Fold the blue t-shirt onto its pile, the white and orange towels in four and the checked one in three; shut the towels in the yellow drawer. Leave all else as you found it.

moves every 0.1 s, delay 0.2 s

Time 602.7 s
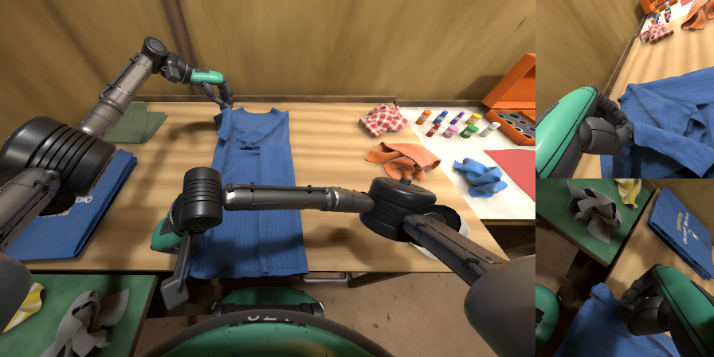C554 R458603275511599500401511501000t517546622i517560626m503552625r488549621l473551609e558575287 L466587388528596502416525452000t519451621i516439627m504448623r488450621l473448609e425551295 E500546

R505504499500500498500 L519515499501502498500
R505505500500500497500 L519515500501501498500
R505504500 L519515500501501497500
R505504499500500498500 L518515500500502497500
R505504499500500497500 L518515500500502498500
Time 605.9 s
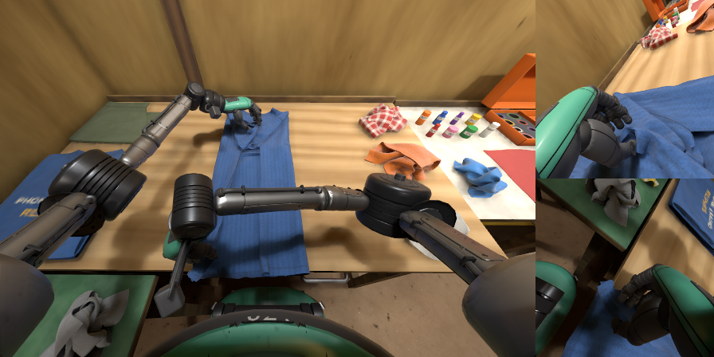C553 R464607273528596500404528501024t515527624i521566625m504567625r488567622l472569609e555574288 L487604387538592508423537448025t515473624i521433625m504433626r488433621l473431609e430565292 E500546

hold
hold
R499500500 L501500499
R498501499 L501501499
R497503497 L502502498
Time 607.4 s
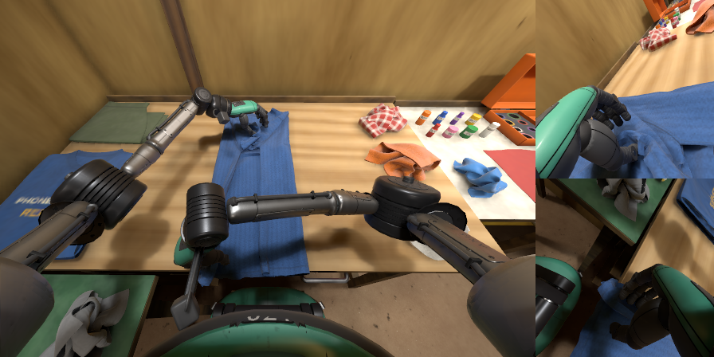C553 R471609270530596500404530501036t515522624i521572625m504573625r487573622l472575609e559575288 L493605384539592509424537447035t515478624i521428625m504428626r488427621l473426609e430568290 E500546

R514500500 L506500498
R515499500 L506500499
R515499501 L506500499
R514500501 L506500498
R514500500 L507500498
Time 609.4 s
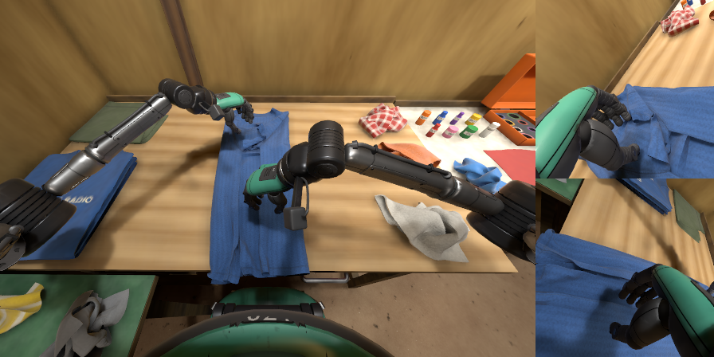C553 R500596300509600499406509533036t515522624i521572625m504573625r487573622l472575609e598566277 L479590370522596519437529427035t515478624i521428625m504428626r488427621l473426609e404566278 E500546

R511491522502507504500 L485488490500494503500
R508493517501506503500 L488491492500495502500
R505495510501504502500 L492494495
R502497505 L497497498500499501500
hold
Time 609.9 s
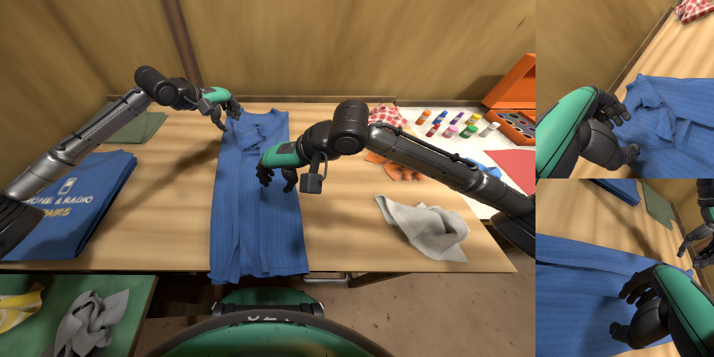C553 R505592311501600500411501546036t515522624i521572625m504573625r487573622l472575609e604563273 L471584365515597521445525421035t515478624i521428625m504428626r488427621l473426609e397563274 E500546

hold
hold
R501498504500501501500 L499498502
R503496510500503501500 L498497504500499500500
R507493519501506501500 L497496508500497500500
R509490526502508502500 L497495511501496499500
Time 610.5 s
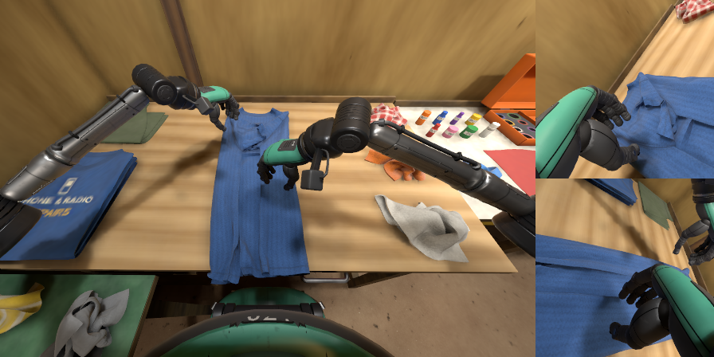C553 R505591313500600501412499547036t515522624i521572625m504573625r487573622l472575609e604563273 L471583365514597521445525421035t515478624i521428625m504428626r488427621l473426609e396563274 E500546

R511489533503510503500 L496493514501495499500
R511488536503511503500 L495492516501495500500
R511487537504512503500 L495492516501495500500
R511486537504512503500 L495493516501495499500
R512486537503511503500 L495493516501495499500
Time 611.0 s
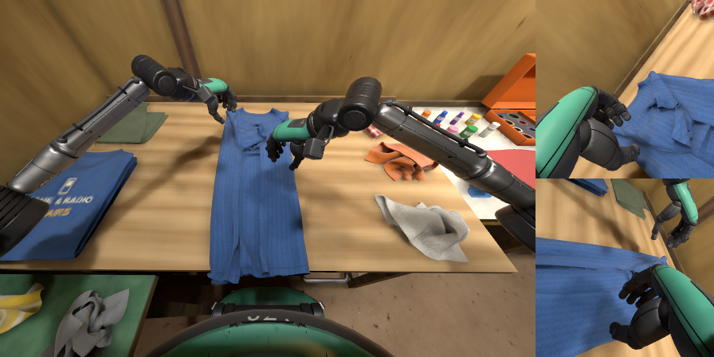C553 R510586328496600504420494560036t515522624i521572625m504573625r487573622l472575609e604561274 L468581371513597522451526417035t515478624i521428625m504428626r488427621l473426609e399562276 E500546

R512487537503511503500e497494506 L495492516502494500500
R512488537503512503500 L495492516502494500500
R512487536504512503500 L495493515501495500500
R511487536504511503500 L495493516501495500500
R509488537504511503500 L495493516501495500500
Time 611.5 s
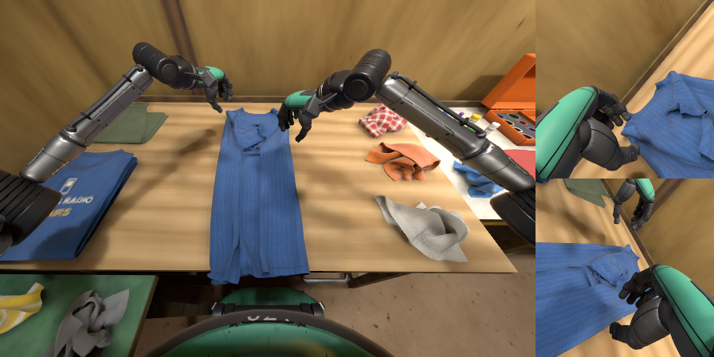C553 R516579348492599511435487575036t515522624i521572625m504573625r487573622l472575609e602559277 L466577380512596526460528413035t515478624i521428625m504428626r488427621l473426609e402561280 E500546

R506491538504511503500 L496495517501495499500
R502494539504511502500 L497496518501495500500
R498497539504510501500 L498498518501495500500
R494499540504510501500 L499499518501496500500
R493500540504510501500 L499499519502496500500
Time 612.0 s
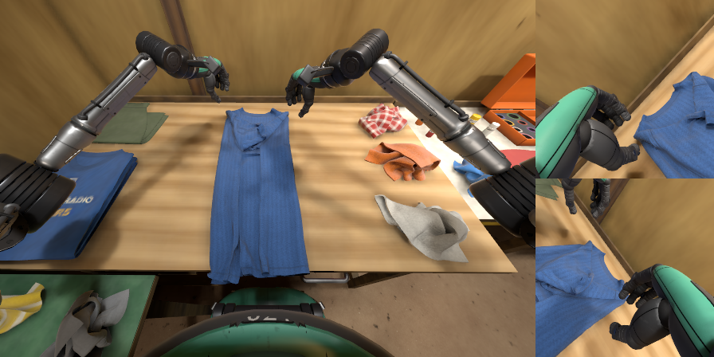C553 R520574369490598519453479585036t515522624i521572625m504573625r487573622l472575609e595558283 L463574389510596528468530410035t515478624i521428625m504428626r488427621l473426609e407559285 E500546

R493499540504510501500e474493516 L499499519502496500500
R493500539504510501500 L499500519501496500500
R493499539505510501500 L500499518501496500500
R494500537504509501500 L499499517501496500500
R494500532504508501500 L499499515501496500500
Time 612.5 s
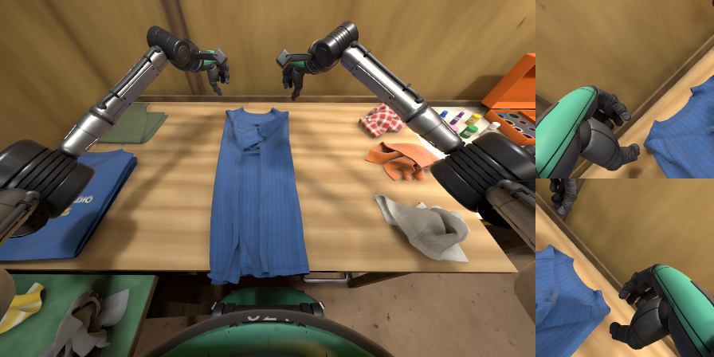C554 R517574391492596526469473591036t515522624i521572625m504573625r487573622l472575609e581555292 L463574400508595530475531408035t515478624i521428625m504428626r488427621l473426609e415557290 E500546

R495500523503506501500 L499500511501497500500
R497499515502504500500 L500499507
R499499507 L500499503501499500500
R499499502501500500500
hold
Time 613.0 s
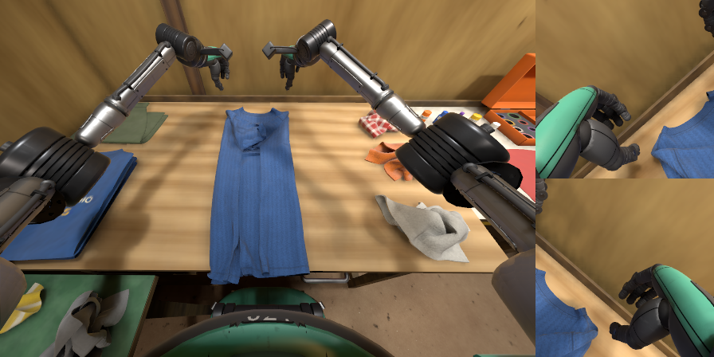C554 R514574406494595531482468593036t515522624i521572625m504573625r487573622l472575609e567551297 L462574407507595531480532407035t515478624i521428625m504428626r488427621l473426609e421554293 E500546

hold
R500501499 L500501499
R500506500e499511500 L500506500e501508501
R500515500e496525501 L500515500499500500500e503522502
R500525500499500500500e495537502 L500524501e505534503
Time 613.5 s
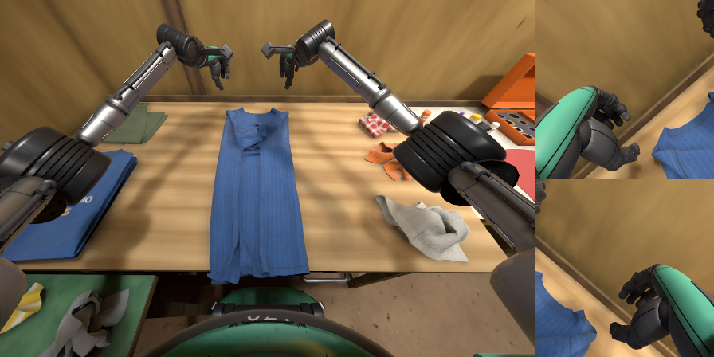C554 R514574407494595532482468593036t515522624i521572625m504573625r487573622l472575609e566551297 L462574407506595532481533407035t515478624i521428625m504428626r488427621l473426609e421554293 E500546

R500530501e495541502 L500528502e504539503
R499527501e496539503 L500526501e502537503
R499522500e497536504 L501521500e501534504
R499518499e498534504 L500519499e501533504
R500518499e498533504 L500518499e501532504
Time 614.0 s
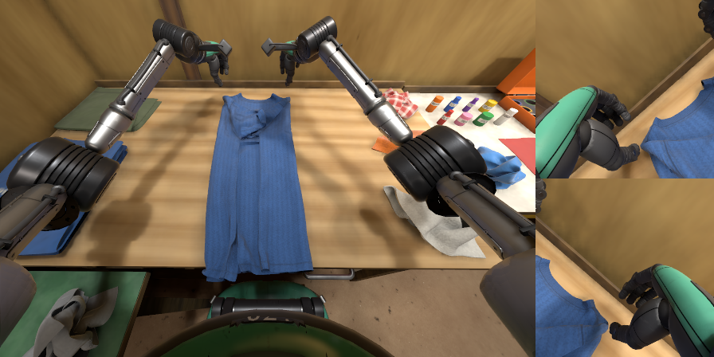C556 R514576402494595531482469593036t515522624i521572625m504573625r487573622l472575609e564558293 L462576403507595531481531407035t515478624i521428625m504428626r488427621l473426609e423560289 E500546

R500517500e497533504 L500516500e501532504
R500514499e496533505 L500513499e502532505
Re495530506 L500507499501500500500e502529506
R500498499501500500500 L500498499e503516504
Le503504501
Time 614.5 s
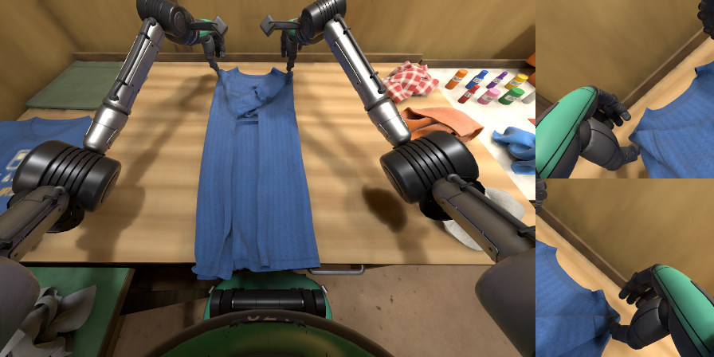C560 R514572396494595531482468593036t515522624i521572625m504573625r487573622l472575609e563562289 L462571396507595531481532407035t515478624i521428625m504428626r488427621l473426609e423564285 E500546

hold
R500502498
hold
R500501501t500499500 L500502501t500501500i500499500m500499500r500499500l500499500
R500498503498500499500 L500498503498499500500
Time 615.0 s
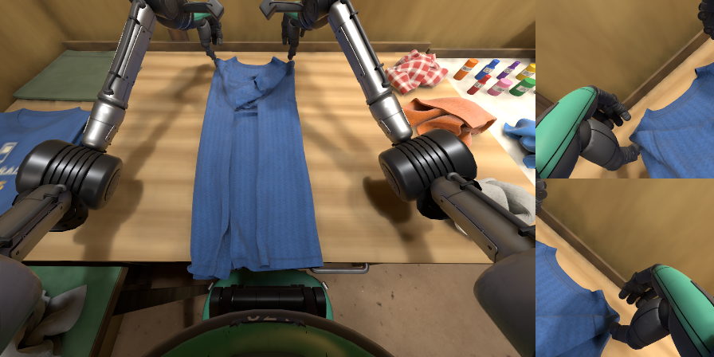C561 R514567394494594532482467593036t515522624i521572625m504573625r487573622l472575609e562563289 L462567394507594532481533408035t515478624i521428625m504428626r488427621l473426609e424564285 E500546

R500494505496500499500 L499494506496499501500
R501490509494500499500e495474511 L499490511494498501500
R502487513492500499500 L499488514492496501500
R502485514492500498500 L498486516491496502500
R501487512492500498500 L498488514492496502500
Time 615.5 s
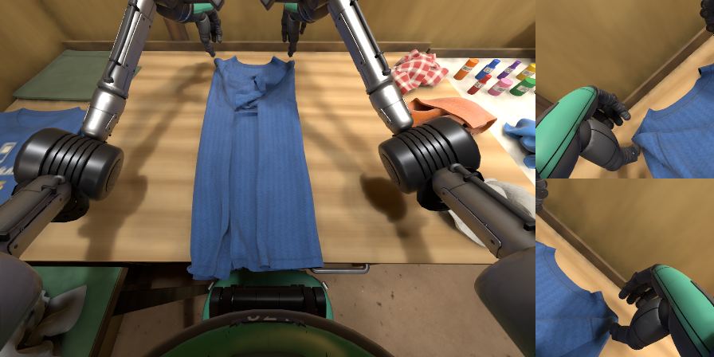C561 R514565396495596527481473594037t515521624i521572625m504573625r487573622l472575609e560557291 L462565397505596527482527405037t515479624i521427625m504427626r488427621l473425609e427559288 E500546

R501490509494500499500 L499490510495497501500
R500493505497500500500 L500494506497498501500
L500497503
R500499500500501500500
R500500500
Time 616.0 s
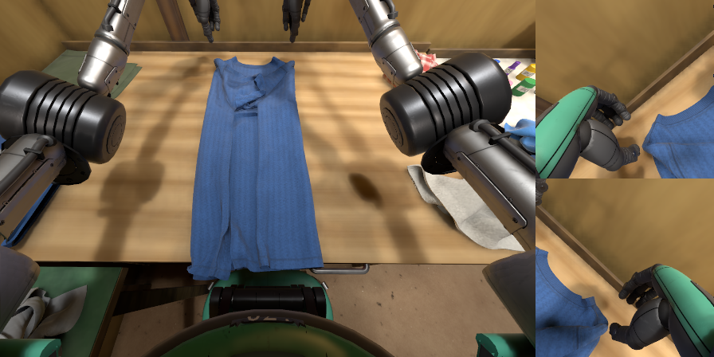C561 R515560401497599515481485597037t515521624i521572625m504573625r487573622l472575609e552540296 L461560403502599515487515402037t515479624i521427625m504427626r488427621l473425609e436543295 E500546

hold
hold
R500502500 L500502500
R500510500499500500500e498512502 L500510500499500500500e502513502
R500521501e497529505 L500521501e503529505
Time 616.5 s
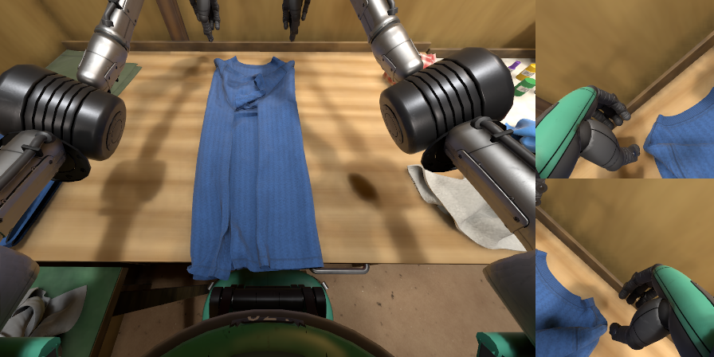C561 R515559402497599515481485597037t515521624i521572625m504573625r487573622l472575609e552539296 L461560403502599514488515402037t515479624i521427625m504427626r488427621l473425609e437543295 E500546

R500530502e498541507 L500530502e502541507
R500529502e500542507 L500529502e501541506
R500521500500499499500e499537506 L500521500e501536506
R500515498e499534507 L500513498e501533507
R500507497501500500500e498532508 L500507497e501531509
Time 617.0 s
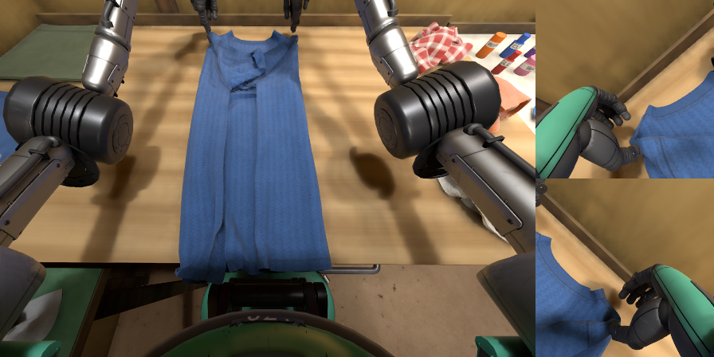C564 R515561396497599513481486597037t515521624i521572625m504573625r487573622l472575609e551543292 L461561398502599513488513402037t515479624i521427625m504427626r488427621l473425609e437546291 E500546

R500499498e498521506 L500499498501500500500e502519507
hold
R499494498
hold
hold
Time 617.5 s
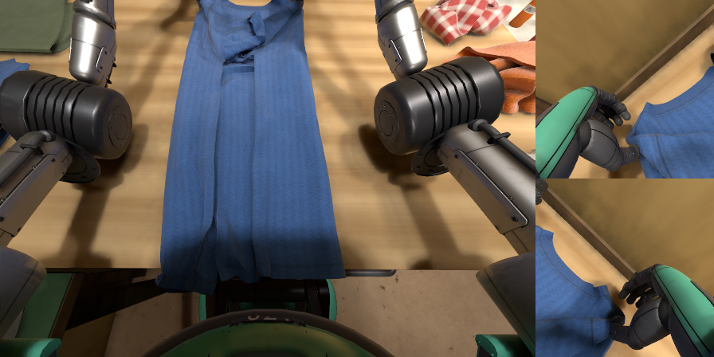C567 R515552391497599514481485597037t515521624i521572625m504573625r487573622l472575609e550546290 L461552393502599515488515402037t515479624i521427625m504427626r488427621l473425609e438548289 E500546

hold
Le491496500
L501499499e481491500
Le477487500
Le478486500
